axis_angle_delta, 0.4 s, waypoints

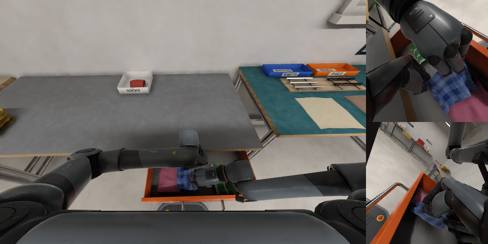R 245 -57 765, 0 33 -94, 0 94 33, 0, tips 15 35 124, 24 49 124, 6 51 125, -13 48 121. L 339 -55 760, 1 34 -94, 0 94 34, 0, tips 17 -36 125, 24 -52 125, 6 -52 126, -13 -48 121. Base. Head 0 52. Camera 125 0 1386, 62 0 -79, 0 -100 0

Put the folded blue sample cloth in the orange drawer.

right position: 0.0 -4.3 -3.1; rotation: -0.99 0.13 -0.10 2.8; thumb: 0.3 1.9 -0.7; index: -0.1 -1.1 -0.4; middle: 0.0 -0.6 -0.3; ring: 0.0 -0.1 0.0
left position: 0.2 -4.3 -3.1; rotation: -1.00 -0.08 0.02 3.1; thumb: 0.2 -2.0 -0.7; index: -0.1 1.2 -0.5; middle: 0.0 0.8 -0.4; ring: -0.1 -0.1 0.0
base: 0.0 0.0 0.0
head: 0.1 0.0
